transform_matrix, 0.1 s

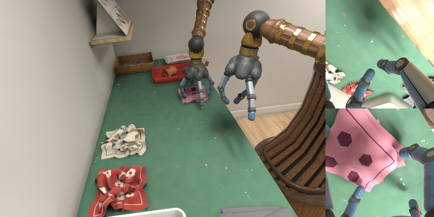R 655 -135 40, 1 0 -100, -2 100 0, 195, tips 0 -128 170, 67 0 179, 0 125 171, -67 -1 179. L 579 247 198, 18 0 -98, -98 -2 -18, 15, tips 0 5 177, 140 0 161, 0 -29 179, -140 0 160. Base. Camera 865 964 644, 0 -85 -52, -99 7 -10
right matrix: -1.000 -0.018 0.014 0.655 -0.018 1.000 -0.002 -0.135 -0.014 -0.002 -1.000 0.040; gripper: 0.195; thumb: 0.000 -0.128 0.170; index: 0.067 0.000 0.179; middle: 0.000 0.125 0.171; ring: -0.067 -0.001 0.179
left matrix: 0.019 -0.984 0.175 0.579 -1.000 -0.019 -0.001 0.247 0.004 -0.175 -0.985 0.198; gripper: 0.015; thumb: 0.000 0.005 0.177; index: 0.140 0.000 0.161; middle: 0.000 -0.029 0.179; ring: -0.140 0.000 0.160
base: 0.000 0.000 0.000

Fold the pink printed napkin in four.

right matrix: -1.000 -0.016 0.004 0.655 -0.016 1.000 -0.001 -0.135 -0.004 -0.001 -1.000 0.057; thumb: 0.000 -0.127 0.170; index: 0.068 0.000 0.179; middle: 0.000 0.124 0.171; ring: -0.067 0.000 0.179
left matrix: 0.019 -0.984 0.176 0.579 -1.000 -0.019 -0.001 0.247 0.004 -0.176 -0.984 0.198; thumb: 0.000 0.005 0.176; ring: -0.141 0.000 0.160
